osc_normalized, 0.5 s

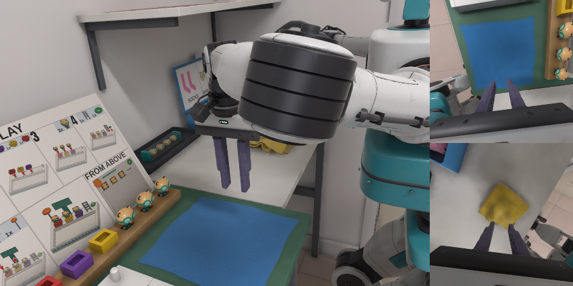R 397 -135 75, 8 0 -100, -95 -29 -7, 39. L 363 248 106, 0 -9 -100, 100 1 0, 32. Base. Camera 110 786 459, 44 -80 -40, -89 -45 -8

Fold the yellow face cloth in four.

[-0.019, 0.077, -0.023, 0.130, 0.100, -0.501, 0.46, 0.000, 0.000, 0.000, 0.000, 0.000, 0.000, 0.50, 0.000, 0.000, 0.000]
